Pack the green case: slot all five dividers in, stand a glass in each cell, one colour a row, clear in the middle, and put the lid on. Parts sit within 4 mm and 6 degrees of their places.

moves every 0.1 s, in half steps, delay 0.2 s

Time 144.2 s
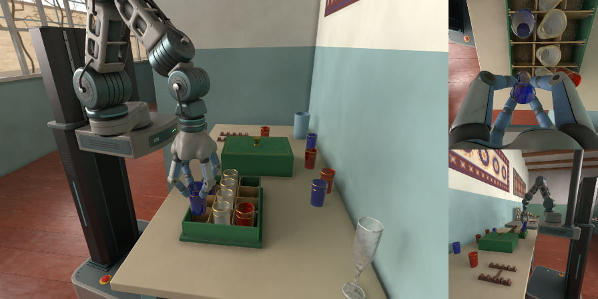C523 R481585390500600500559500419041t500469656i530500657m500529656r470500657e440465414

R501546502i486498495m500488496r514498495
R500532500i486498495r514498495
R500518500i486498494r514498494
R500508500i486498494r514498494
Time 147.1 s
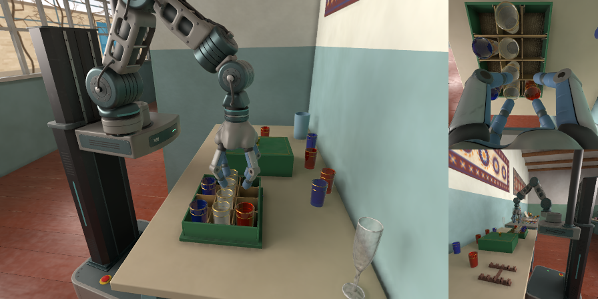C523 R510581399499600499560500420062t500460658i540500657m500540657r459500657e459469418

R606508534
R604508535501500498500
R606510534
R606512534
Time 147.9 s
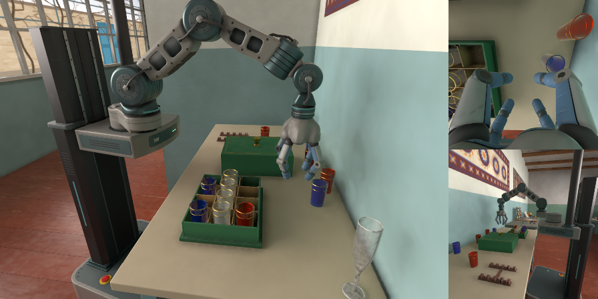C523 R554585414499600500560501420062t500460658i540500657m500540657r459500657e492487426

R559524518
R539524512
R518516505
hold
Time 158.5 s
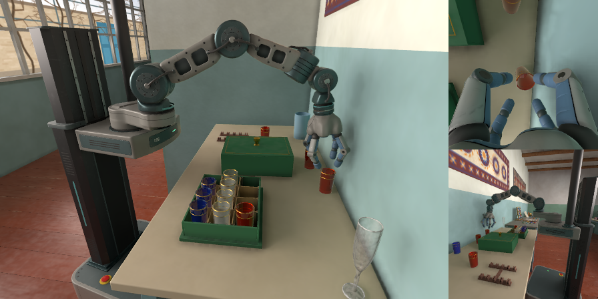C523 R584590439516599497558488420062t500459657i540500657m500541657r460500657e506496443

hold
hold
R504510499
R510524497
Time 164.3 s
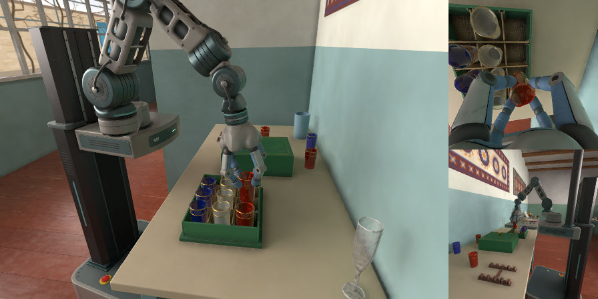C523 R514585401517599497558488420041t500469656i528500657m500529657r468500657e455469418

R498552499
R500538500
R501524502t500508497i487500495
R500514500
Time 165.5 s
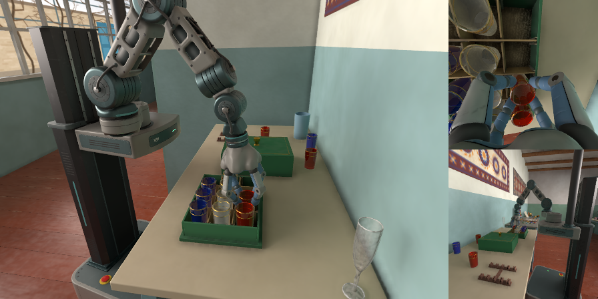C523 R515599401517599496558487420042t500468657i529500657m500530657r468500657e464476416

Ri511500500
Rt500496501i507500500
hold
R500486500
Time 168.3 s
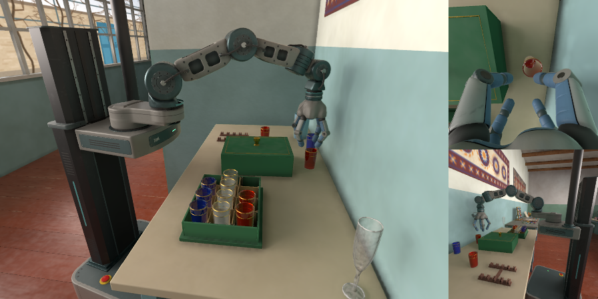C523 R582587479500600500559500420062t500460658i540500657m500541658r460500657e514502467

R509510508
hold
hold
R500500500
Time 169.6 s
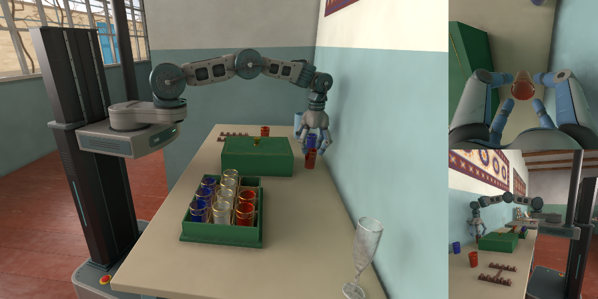C523 R587599485500600500559500420062t500460658i540500657m500541658r460500657e518515472

Re502502501
hold
hold
Rt500505500i495500500m500495500r505500500
hold
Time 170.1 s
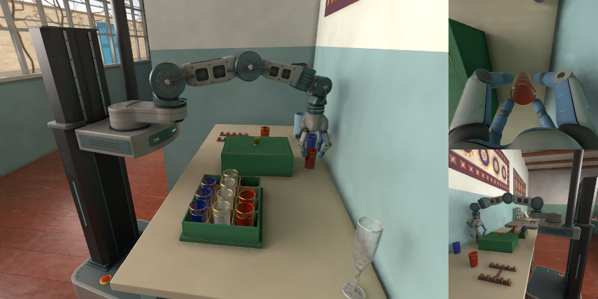C523 R587601485500600500559500420062t500460658i540500657m500541658r460500657e519516473

Rt500505500i495500500m500495500r505500500
Rt500505500i495500500m500495500r505500500
Rt500505500i495500500m500495500r505500500
Rt500505500i495500500m500495500r505500500
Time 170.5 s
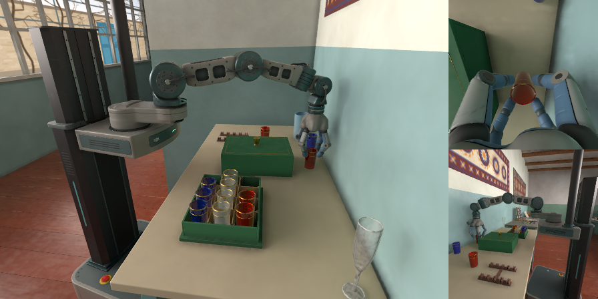C523 R587601485500600500559500420051t500466658i535500657m500536657r465500657e519516473

Rt500505500i495500500m500495500r505500500
Rt500501500i495500500m500499500r502500500
Rt500503499i496500499m500496499r504500499
Rt500507497i491500496m500490496r510500496
R500500500t500511495i486500493m500484493r516500493
Ri485500493m500484493
R500488500i486500494
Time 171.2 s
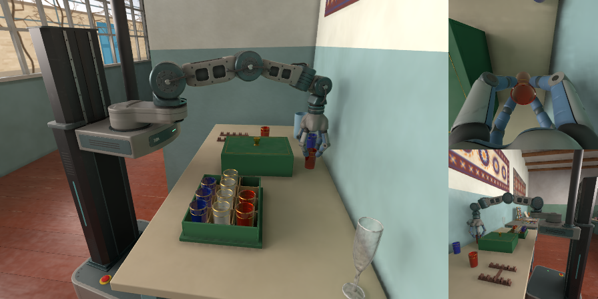C523 R587601485500600500559500420041t500471657i530500657m500531657r470500657e519516473

R499466498m500485494
R493442491
R482420482
R469412471501500502500
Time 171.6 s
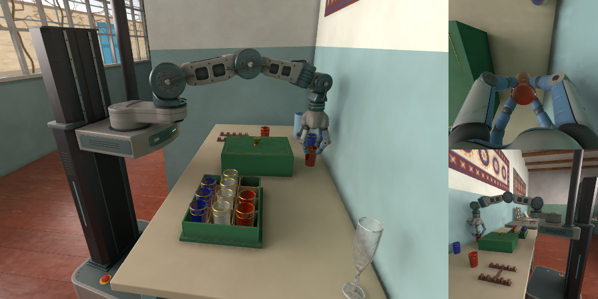C523 R587597485501600500559499420040t500472657i529500657m500530657r470500657e518514472

R457414458
R445426447
R437438439
R431452434
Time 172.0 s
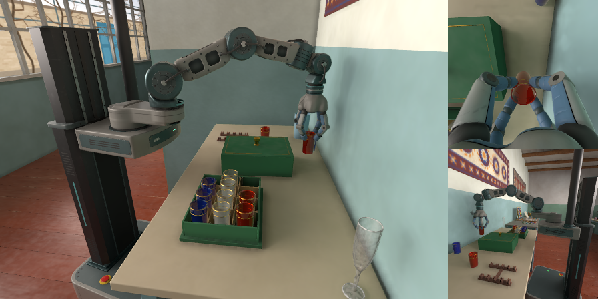C523 R580580478501600500559500420040t500472657i529500657m500530657r470500657e512499466

R428466429
R425478426
R424488424
R425496426e436468445
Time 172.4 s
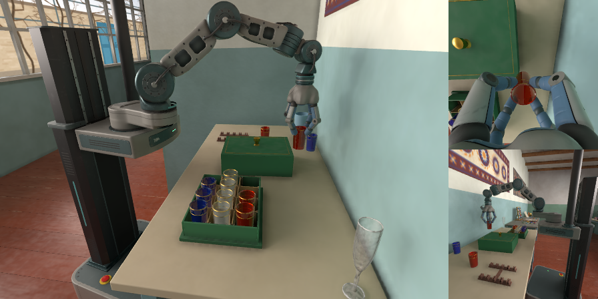C523 R566571464501600500559499420040t500472657i529500657m500530657r470500657e499484455

R425502426
R422504425
R423506426
R425508426
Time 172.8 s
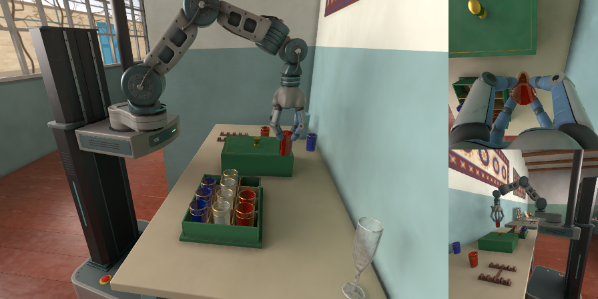C523 R550570448501600500559500420040t500472657i529500657m500530657r470500657e486476444

R424510424
R425514426
R425520428
R431524432
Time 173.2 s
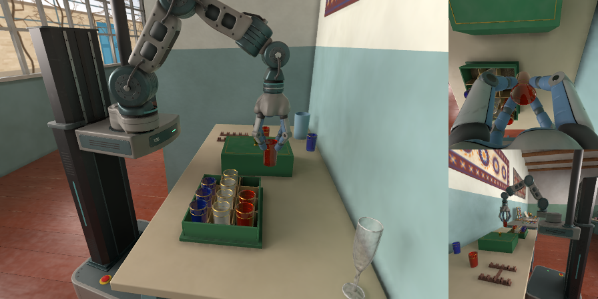C523 R534572432500600500559500420040t500472657i529500657m500530657r470500657e473470435

R439528439
R453530453
R471532473
R486526487
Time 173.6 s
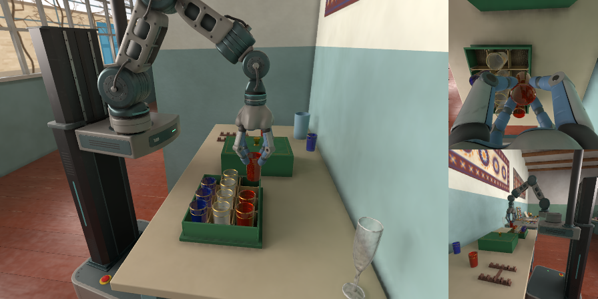C523 R520578419500600500559500420040t500472657i529500657m500530657r470500657e464468428

hold
R498502499
hold
hold
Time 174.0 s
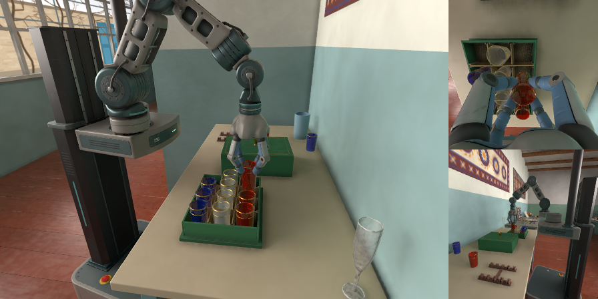C523 R517582416500600500559500420040t500472657i529500657m500530657r470500657e464469425

hold
R500516500
R499536502
R499554502
R500560500e529530492
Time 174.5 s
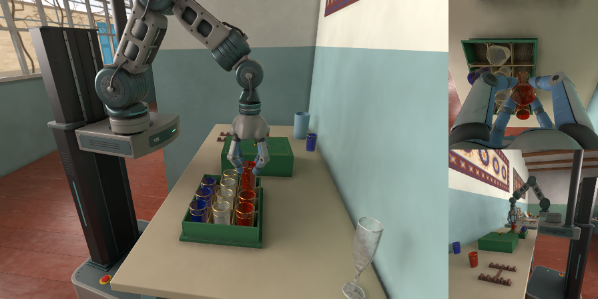C523 R517583416500600500559500419040t500472657i529500657m500530657r470500657e464470425

R500554500
R498540499499500498500
R500524500
R500514500
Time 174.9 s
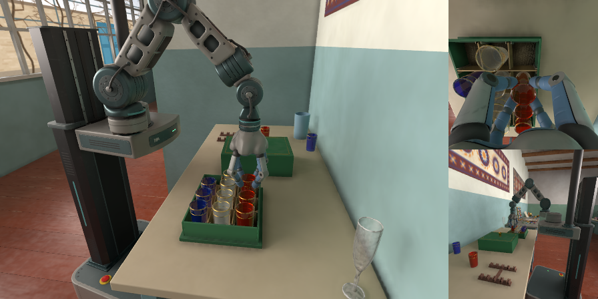C523 R517595416499600500559500420040t500472657i529500657m500530657r470500657e471475424

hold
hold
Rt500507498i489500496m499488496r511500496
Rt500502500i496500499m500496499r504500499
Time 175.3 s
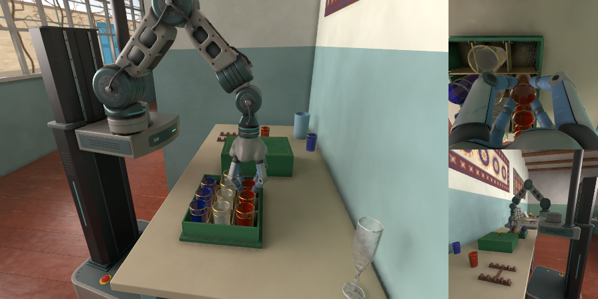C523 R517598416500600500559499420040t500471657i529500657m500530657r470500657e472477424

Rt500499500i501500500m500501500r499500500
Rt500497500i503500500m500503500r497500500
Rt500495500i505500500m500505500r495500500
Rt500489500i510500500m500510500r490500500
Rt500492500i508500500m500507500r492500500
Rr495500500
hold
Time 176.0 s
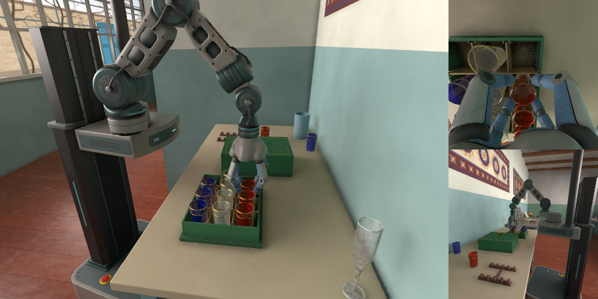C523 R517598416500600500559499420057t500462657i537500657m500538658r463500657e472477424

hold
R500496500
R500476500
R501454504
R504440520
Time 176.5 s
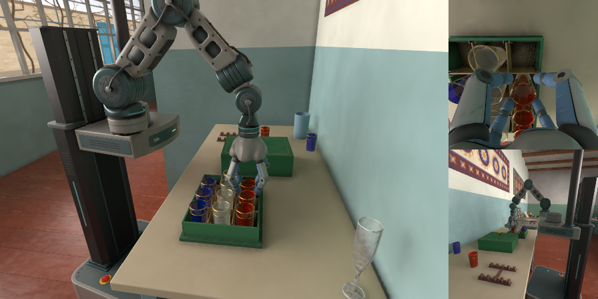C523 R517598416500600500559500420061t500460657i540500657m500540657r460500657e472477424

R510436541
R518442570
R523454593
R526468607
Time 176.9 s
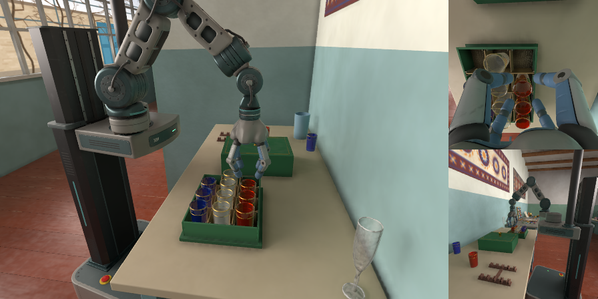C523 R518585422501600500559499419061t500460657i540500657m500540657r460500657e467471427

R528478611
R528488611
R528494613
R526498613
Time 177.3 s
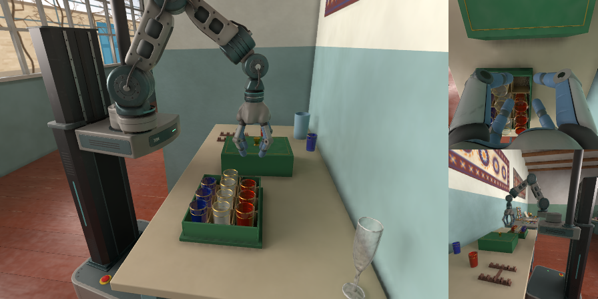C523 R524579444501600499559499419061t500460657i540500657m500540657r460500657e468468437

R526500613e532514555
R528502611e532518555
R528502611e533518557
R528504611
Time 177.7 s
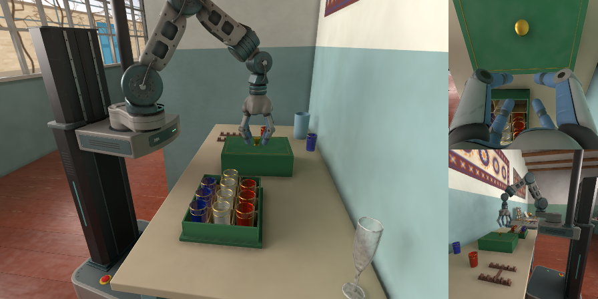C523 R529579468500600499559499419061t500460657i540500657m500540657r460500657e474469449

R526504611
R526506611
R526506611
R528506611
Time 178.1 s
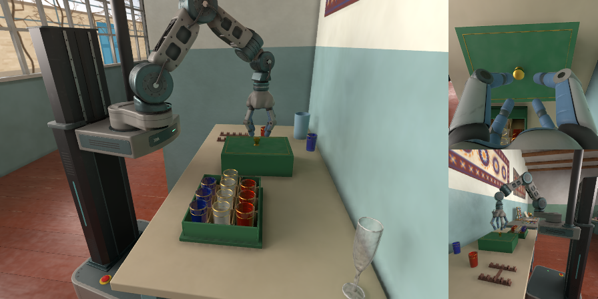C523 R535579491500600499559500419061t500460657i540500657m500540657r460500657e482473462

R528506611
R528508611
R526510611
R526512611
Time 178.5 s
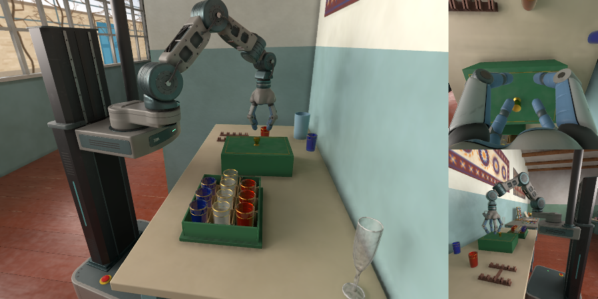C523 R541581515500600499559500419061t500460657i540500657m500540657r460500657e489479477

R526514611e529552579
R528518611
R526520607
R525522601
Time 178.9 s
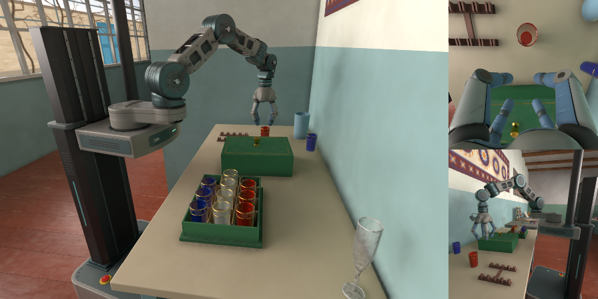C523 R546583538500600499559500419061t500460657i540500657m500540657r460500657e496487494

R521526588
R514528563
R509528539
R505518517
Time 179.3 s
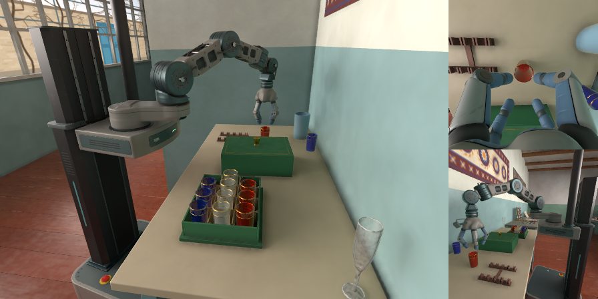C523 R551588558500600499559500420061t500460657i540500657m500540657r460500657e500499511

R504506505502500499500
R500500500
hold
hold
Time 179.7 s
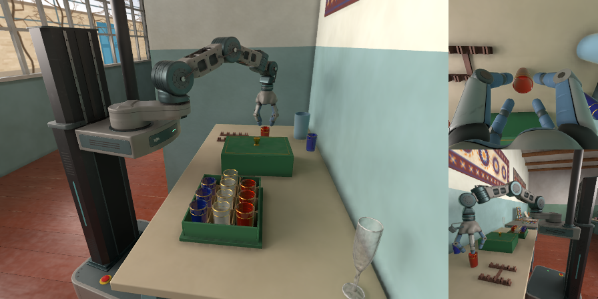C523 R552591562500600500559500419061t500460657i540500657m500540657r460500657e501504515

hold
R499510498
R498522499
R498534501
R500538500
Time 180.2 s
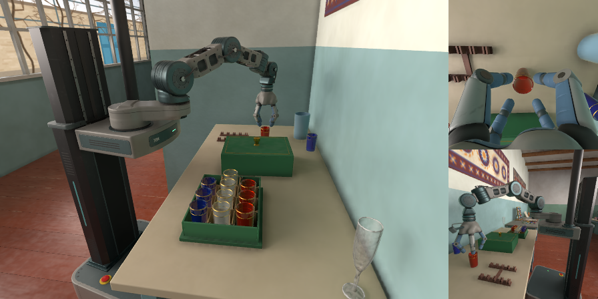C523 R552593562500600500559500420061t500460657i540500657m500540657r460500657e502504515

R500532500
R500522500
R500510500
hold
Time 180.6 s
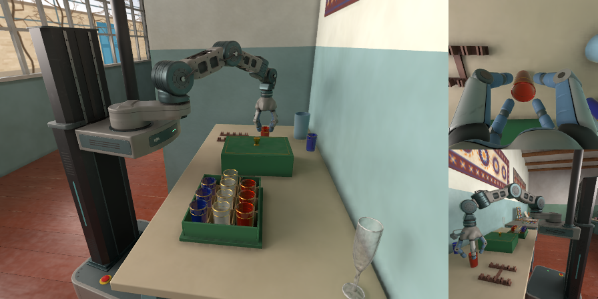C523 R552600562500600500559500420061t500460657i540500657m500540657r460500657e502508516

hold
hold
Rt500505500i496500500m500495500r505500500
hold
Rt500505500i496500500m500495500r505500500
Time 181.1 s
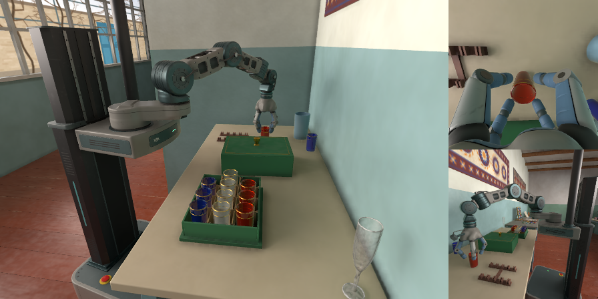C523 R552601562500600500559500420061t500460657i540500657m500540657r460500657e502509516

R500500500t500505500i496500500m500495500r505500500
Rt500505500i496500500m500495500r505500500
Rt500505500i496500500m500495500r505500500
Rt500505500i496500500m500495500r505500500
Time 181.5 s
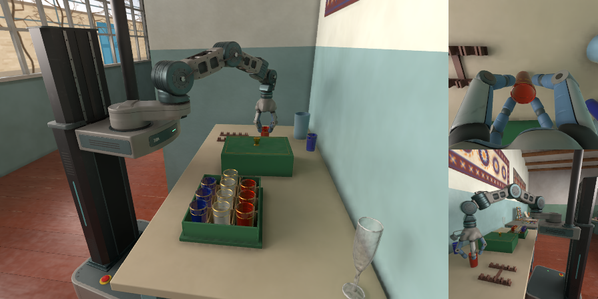C523 R552601562500600500559500420048t500467657i535500657m500534657r466500657e502509516

Rt500499500i496500500m500500499r505500500
Rt500499500i496500501m500500499r499500500
Rt500504499i497500499m500494498r504500498
Rt500509497i491500496m500488496r511500495
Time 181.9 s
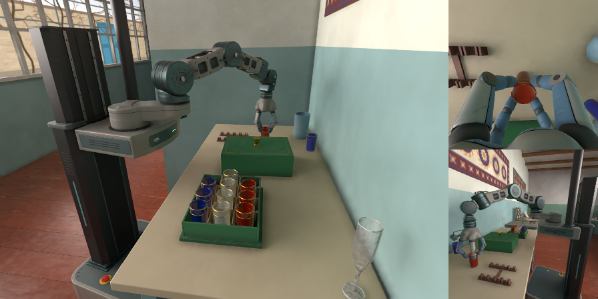C523 R552601562500600500559500420044t500469658i532500658m500532658r470500658e502509517

Rt500512495i486500493m500483494r517500493
R499488498t500511496i485500494m500483494
R499466496
R496440485i486500495
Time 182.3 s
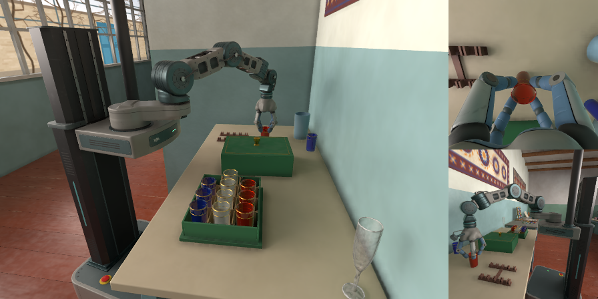C523 R552601562500600500559500420040t500471657i530500657m500531657r470500657e502509516

R490422465e486448460
R488416443
R483422426
R480432414
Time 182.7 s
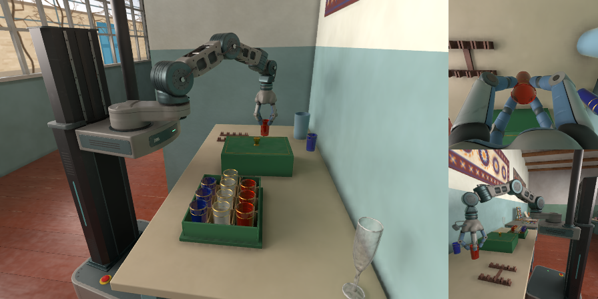C523 R550588557500600500559500420040t500471657i530500657m500530657r470500657e501501512

R476442409
R476450403
R475456399
R475462397
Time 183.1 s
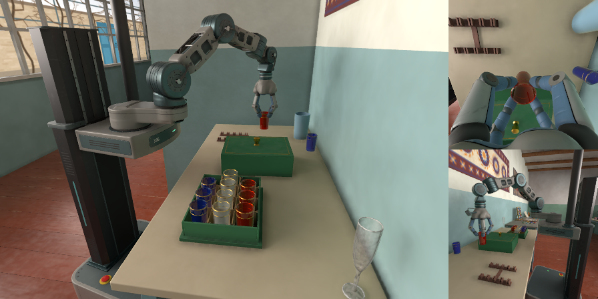C523 R546574539501600501559500420040t500471657i530500657m500530657r470500657e495487497

R474468395
R474472395
R474474393
R474478393
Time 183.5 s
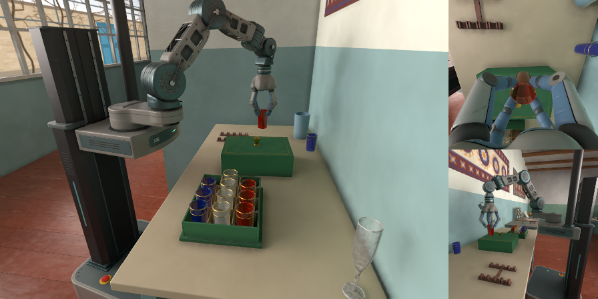C523 R541567518501600500559500420040t500471657i530500657m500530657r470500657e487476480

R474482393
R474486393
R474488393
R474490393e458488435
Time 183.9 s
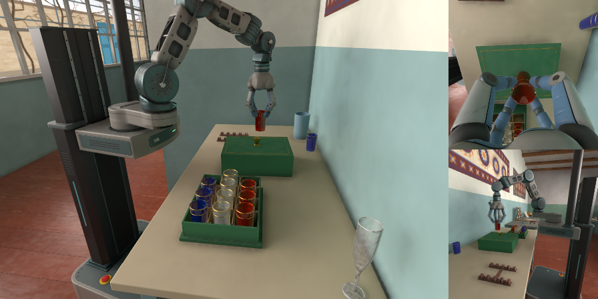C523 R535563495501600500559500420040t500471657i530500657m500530657r470500657e479469464

R474492393
R473496391i487500495m501483493
R474502393
R473510393
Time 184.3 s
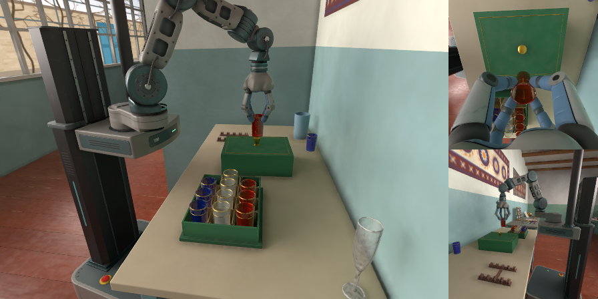C523 R529561473501600500559500420040t500471657i530500657m500530657r470500657e469466451

R474518393
R475528397
R476540403
R478552415
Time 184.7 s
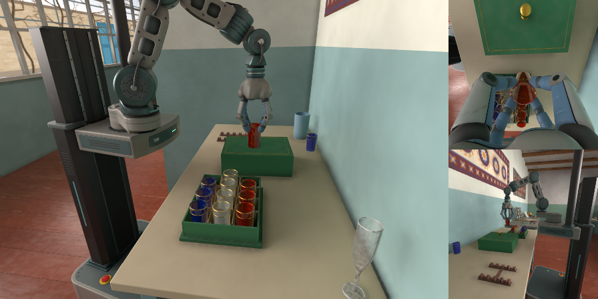C523 R524564450500600500559500420040t500471657i530500657m500530657r470500657e462464441

R483562432
R487562456
R493552477
R497534490
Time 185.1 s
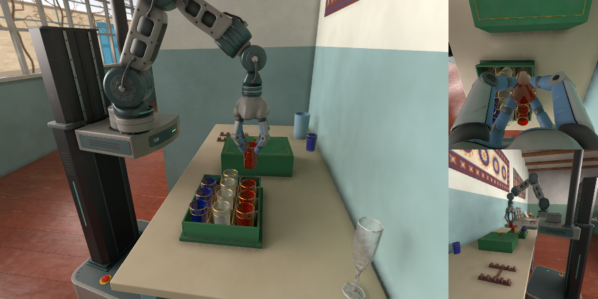C523 R520576434500600500559500420040t500471657i530500657m500530657r470500657e462466434

R499514498
hold
hold
Ri487501495m501482493r515501495
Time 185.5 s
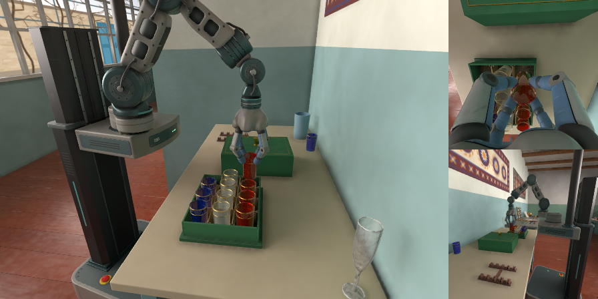C523 R519582432500600500559500420040t500471657i530500657m500530657r470500657e466468432

hold
hold
R500516500
R500536500i488501495m501482492r515501494
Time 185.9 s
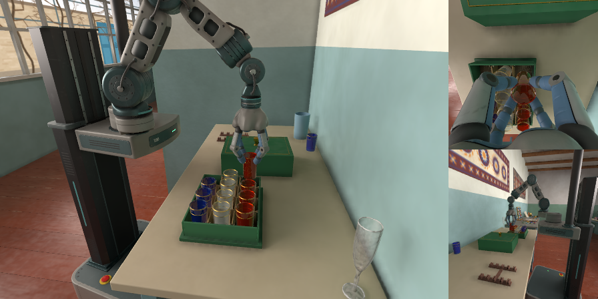C523 R519582432500600500559500420040t500471657i530500657m500530657r470500657e466468433

R500554500i488501495m501482492r515501494e530526497
R501560502i488501495m501482492r515501494e530530497
R498554501i488501496m501482493r515501494
R498540501i488501496m501482493r515501494
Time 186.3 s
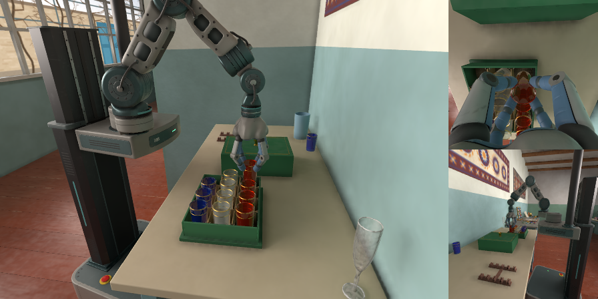C523 R519590432500600500559500420040t500471657i530500657m500530657r471500657e470471432

R500524500i488501496m501482493r515501494
R500514500i488501495m501482492r515501494
Ri488501495m501482492r515501494
Ri488501495m502482492r515501494
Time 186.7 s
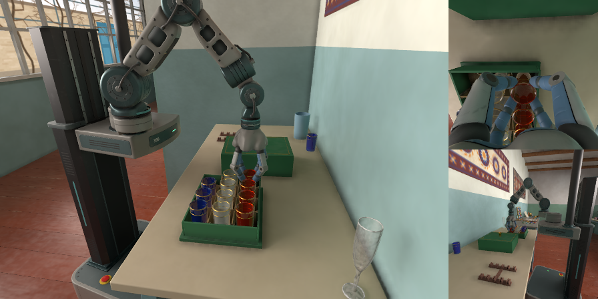C523 R519598432500600500559500420040t500471657i530500657m500530657r471500657e475475432

Ri488501496m502482493
Ri488501496m502482493
Ri488501496m502482493
Rt500505498i494500498m501491497r507500498
Rt500499500i500500499m500500499r499500500
Rt500498500i502500500m500502500r498500500
Rt500496500i504500500m500504500r496500500
Rt500490500i510500500m500509500r490500500
Rm500509500
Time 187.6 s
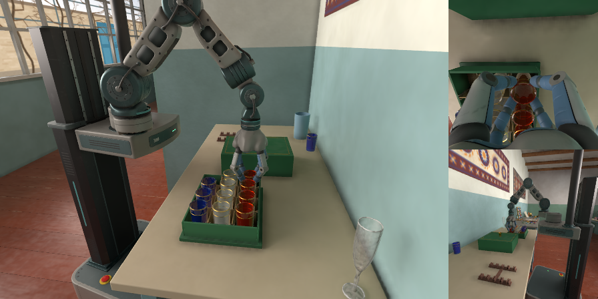C523 R519598432500600500559500420044t500469657i532500657m500532657r469500658e475476432

Ri505500500m500505500r494500500
hold
R500488500
R500466500
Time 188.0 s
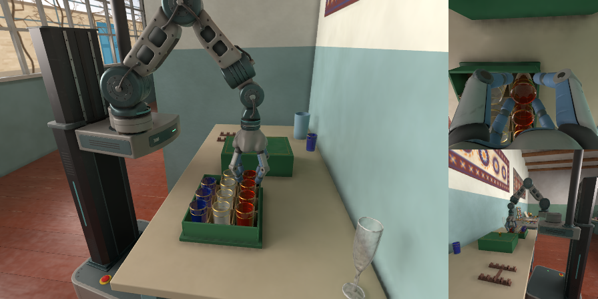C523 R519598432500600500559500420061t500460657i540500657m500540657r460500658e475476432

R507444509
R517434524
R536440546499498498500
R555456568499496498500
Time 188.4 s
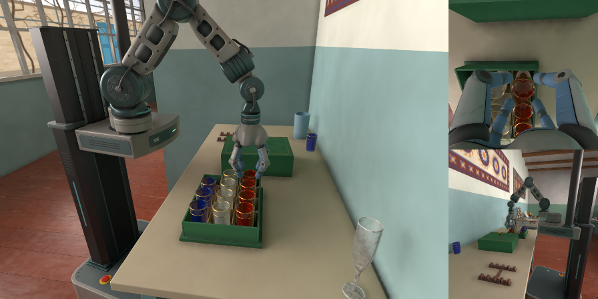C523 R520592433500600500559500419062t500459657i540500657m500540657r460500658e472473433

R567474581499496496500
R571490588500496492500
R570498590501496489500
R570500590501496487500
